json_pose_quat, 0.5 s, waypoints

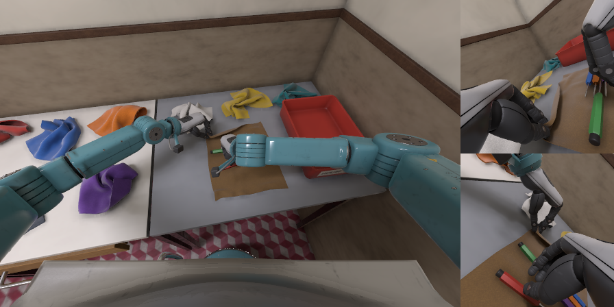R 450 2 42, 0 0 -100, 95 31 0, 12, tips 15 34 124, 21 60 125, 4 61 125. L 569 85 30, 13 -39 -91, -77 54 -34, 0, tips 15 -39 125, 21 -52 126, 5 -49 126. Base. Head 0 57. Camera 143 0 555, 54 0 -84, 0 -100 0
{"right": {"position": [0.450, 0.002, 0.042], "rotation": [0.001, -0.586, -0.810, -0.001], "gripper": 0.012, "thumb": [0.015, 0.034, 0.124], "index": [0.021, 0.060, 0.125], "middle": [0.004, 0.061, 0.125]}, "left": {"position": [0.569, 0.085, 0.030], "rotation": [0.026, 0.431, -0.877, 0.208], "gripper": 0.000, "thumb": [0.015, -0.039, 0.125], "index": [0.021, -0.052, 0.126], "middle": [0.005, -0.049, 0.126]}, "base": [0.000, 0.000, 0.000], "head": [-0.001, 1.000]}

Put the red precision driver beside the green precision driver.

{"right": {"position": [0.441, -0.001, 0.028], "rotation": [-0.016, -0.570, -0.821, -0.026], "gripper": 0.024, "thumb": [0.015, 0.028, 0.124], "index": [0.021, 0.066, 0.125], "middle": [0.004, 0.067, 0.125]}, "left": {"position": [0.569, 0.085, 0.029], "thumb": [0.016, -0.052, 0.120], "index": [0.020, -0.041, 0.122], "middle": [0.005, -0.044, 0.124]}}
